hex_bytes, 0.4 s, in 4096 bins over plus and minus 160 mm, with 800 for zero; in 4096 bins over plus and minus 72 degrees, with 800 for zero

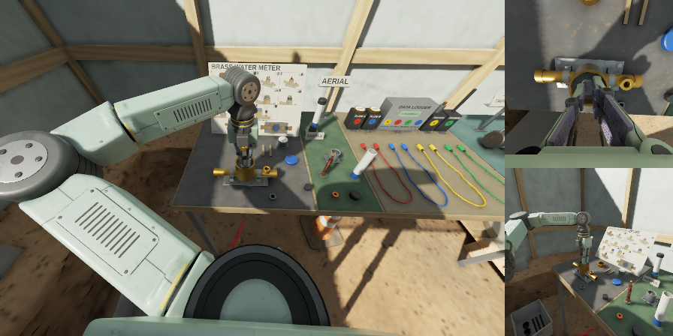R -26 417 395, 0 100 1, 100 0 2, 12. Camera 520, 0 76 65, 100 0 0

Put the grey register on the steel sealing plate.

96A92A73B7EC95F88C919
